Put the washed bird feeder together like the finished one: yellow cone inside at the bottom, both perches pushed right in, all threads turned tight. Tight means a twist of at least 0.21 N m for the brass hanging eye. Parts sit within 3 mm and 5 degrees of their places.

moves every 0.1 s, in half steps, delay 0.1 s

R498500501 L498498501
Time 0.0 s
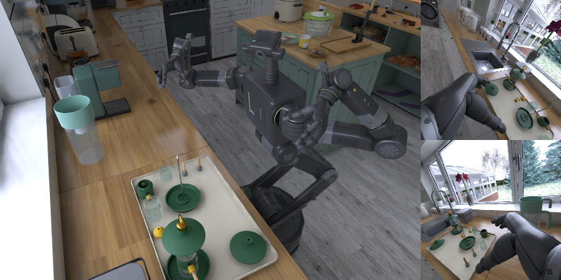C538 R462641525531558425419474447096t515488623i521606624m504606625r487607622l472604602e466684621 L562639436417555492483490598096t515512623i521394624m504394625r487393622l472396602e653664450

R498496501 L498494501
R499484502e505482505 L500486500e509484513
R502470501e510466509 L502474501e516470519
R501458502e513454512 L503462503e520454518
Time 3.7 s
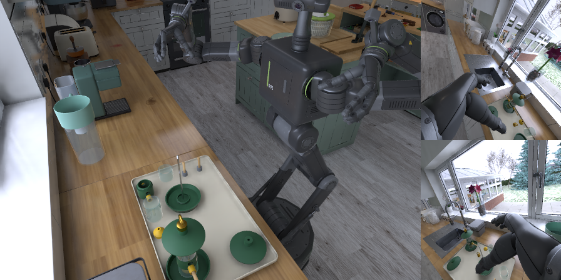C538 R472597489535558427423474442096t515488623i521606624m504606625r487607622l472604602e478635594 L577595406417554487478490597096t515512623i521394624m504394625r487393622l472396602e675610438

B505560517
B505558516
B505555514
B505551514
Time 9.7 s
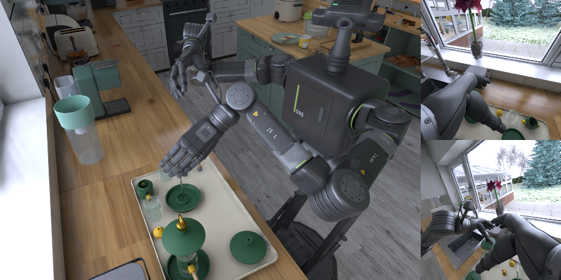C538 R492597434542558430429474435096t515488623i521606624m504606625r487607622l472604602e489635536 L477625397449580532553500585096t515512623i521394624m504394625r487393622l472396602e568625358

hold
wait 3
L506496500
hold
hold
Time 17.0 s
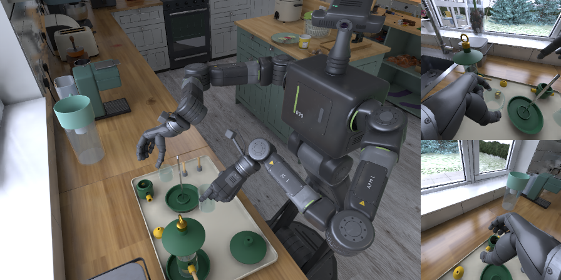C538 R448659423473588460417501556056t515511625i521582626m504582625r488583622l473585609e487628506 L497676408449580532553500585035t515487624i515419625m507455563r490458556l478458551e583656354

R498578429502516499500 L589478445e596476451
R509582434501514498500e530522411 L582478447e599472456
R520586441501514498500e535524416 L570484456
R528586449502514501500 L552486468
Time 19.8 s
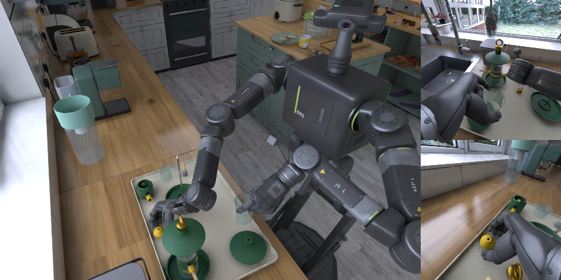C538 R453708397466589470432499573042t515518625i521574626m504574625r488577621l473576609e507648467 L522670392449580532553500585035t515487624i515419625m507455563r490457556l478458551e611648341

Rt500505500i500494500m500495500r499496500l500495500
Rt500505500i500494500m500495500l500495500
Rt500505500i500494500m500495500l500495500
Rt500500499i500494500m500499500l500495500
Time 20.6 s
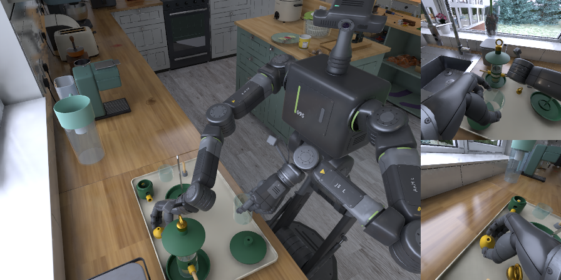C538 R453708398466589470432499573029t515523624i521564626m504568625r488574622l472564609e507648467 L522670392449580532553500585035t515487624i515419625m507455563r490457556l478458551e611648341

R506458500t500506499i500496499m500496499l500499500
R500422516498496499500m500495499r500495499
R497402534498490499500t500503500i500497500m500498500l500499500
R496396547498486499500t500504499i500497499m500499500r500498500l500498500
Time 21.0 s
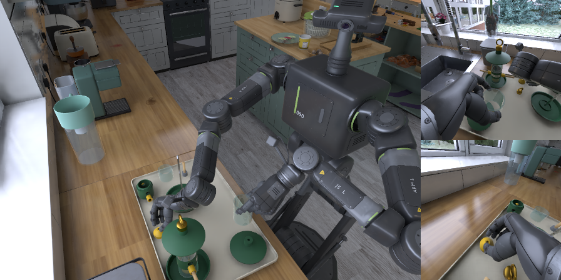C538 R454700398467589469431500572017t516531623i521561625m504564624r488561622l472562609e503644470 L522670391449580532553500585035t515487624i515419625m507455563r490457556l478458551e612648341

R497396551500484500500t500500502i500498501m500497501r500495500l500495500e455456575
R497396551500484500500t499500502i500498501r500495500l500495500
R497414543500486500500t499501501i500498501m500496500r500495500l500495500
R498452522t500505500i500495500m500495500r500495500l500495500
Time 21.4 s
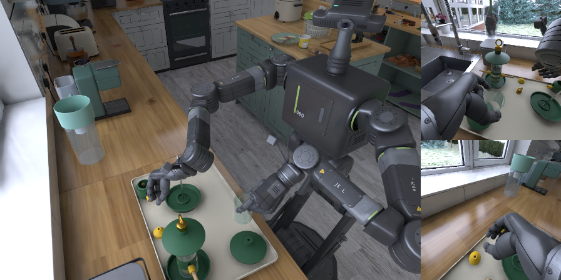C538 R453679407471589465423500564013t515532624i521558625m504562625r488556622l472558609e493634486 L522670392449580532553500585035t515487624i515419625m507455563r490457556l478458551e612648341

Rt500506500i500494500m500495500r500496500
Ri500494500m500495500
Rt500505500m500495500
R501498504t500505500m500495500
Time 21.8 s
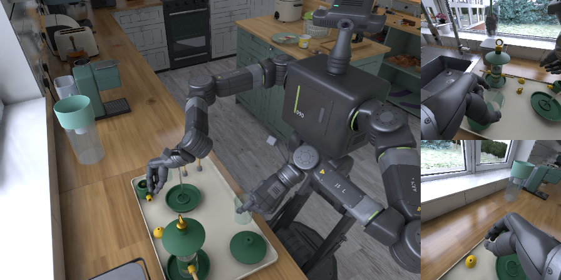C538 R452673410472589465421500562002t515537625i521553626m504556625r488551622l472553609e491631490 L522670392449580532553500585035t515487624i515419625m507455563r490457556l478458551e612648341

Rt500504499i500497499m500499500
Rt501509497i500495498m500498499
R501498502t501506498i500499500m500498498
Rt500492502i500514503m501492490r501496497l501498499
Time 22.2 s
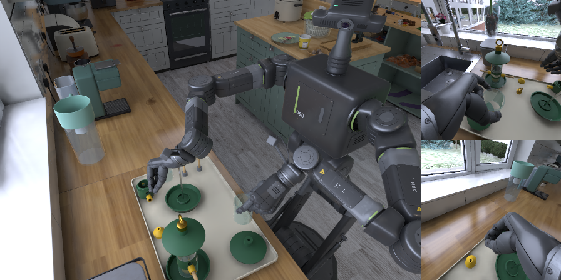C538 R452673410472589465421500562000t515541624i522551626m504552625r488551622l472553609e491631490 L522670392449580532553500585035t515487624i515419625m507455563r490457556l478458551e612648341

Rt500476504i498534503m502487473r503485481l506490492
Rt498459502i495546499m502491459r503484459l510482473
Rt501462499i496541496m501499462r502494452l507487459
Rt501470496i495524495l502497464
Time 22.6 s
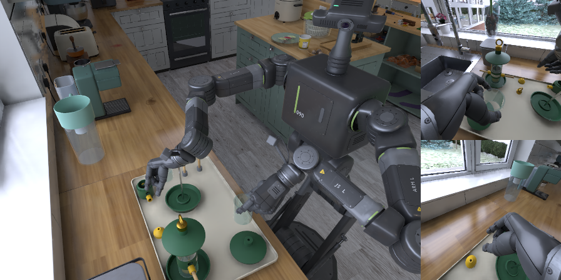C538 R452673410472589465421500562024t515521628i520580629m506539598r490536602l479542599e491631490 L522670392449580532553500585035t515487624i515419625m507455563r490457556l478458551e612648341

Rt501481496i497510497l499503480
Rm500502497r499501498l499502493
Rr499500499l500500498
R501504498t500506501i500496501r499501498l499500496
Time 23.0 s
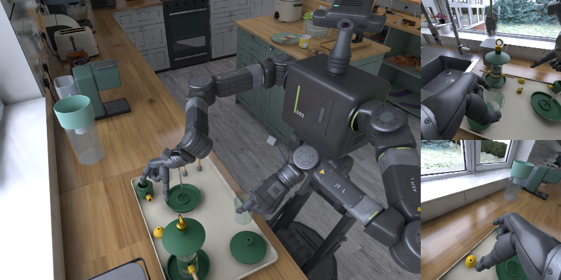C538 R452673410472589465421500562069t515490624i515604624m506543575r491539569l479539564e491631490 L522670392449580532553500585035t515487624i515419625m507455563r490457556l478458551e612648341

R503522488500504500500t500511501i500491501
R504544476500510500500t500512501i500488501
R505566464500514500500t500512500i500493499
R505578458499516502500t500511500
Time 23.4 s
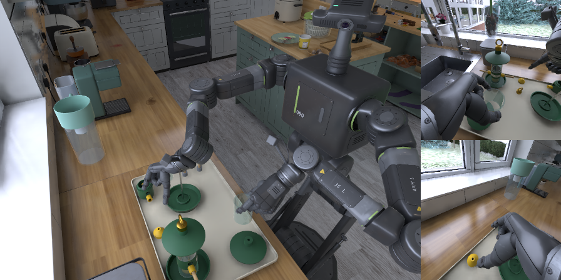C538 R453678407471589466423500564055t515499625i515594627m506544574r490540567l478539560e493633486 L522670392449580532553500585035t515487624i515419625m507455563r490457556l478458551e612648341

R505582458499516502500t500510500i500494499
R505576466498512501500t500504500i500496500
R505562481498508499500t500503500i500495500
R503546495t500499500i500499500
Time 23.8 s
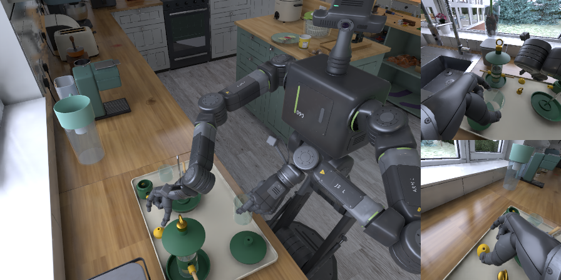C538 R453695398467589469431500572040t515510625i515586625m506544574r490540567l478539560e501642472 L522670392449580532553500585035t515487624i515419625m507455563r490457556l478458551e612648341

R501522502t500505500i500495500m500500499r500501498l501501499
Rt500501500i500497500m500499500r500500499l501500500
Rt500503500i500495500r500500499l501500499
Rt500499500i499500500m500500501r500500501l500500501
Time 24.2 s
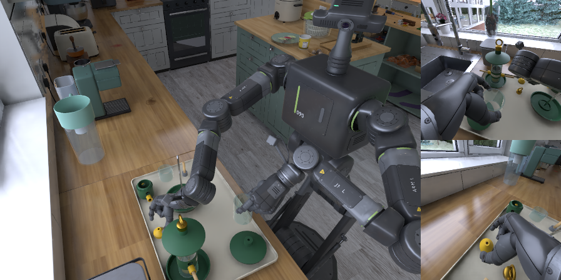C538 R454701397467589469432500573036t515512625i515582625m506544574r490540565l479539559e504645469 L522670392449580532553500585035t515487624i515419625m507455563r490457556l478458551e611648341

Ri500499500
R499514502t500503500i500495500
R499536502i500495500
R501544502t500504500i500495500
R501532502t500504500i500495500l501500499
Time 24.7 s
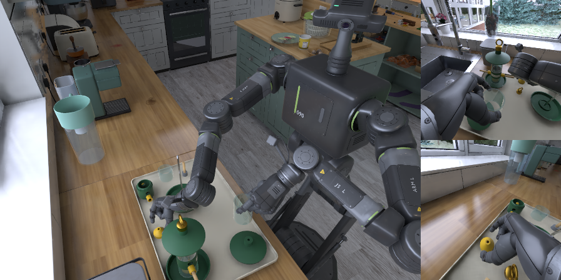C538 R453705397467589469432500573032t515514625i515578626m506544575r490540566l478539560e505646468 L522670392449580532553500585035t515487624i515419625m507455563r490457556l478458551e612648341

R501516502t500504500i500495500
Rt500504500i500495500
R501498504t500504500i500495500
Rt500505500i500494500
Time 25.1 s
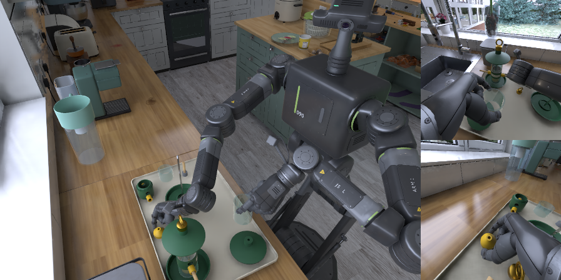C538 R453710397467589469432500573025t516518625i515573626m506544575r490540566l479539559e507649467 L522670392449580532553500585035t515487624i515419625m507455563r490457556l478458551e612648341

Rt500501500i500499500
Rt500506499i501494499m500500499r500500499
Rt500511497i501489497m500500497r500500497l500500498
Rt501515497i502485496
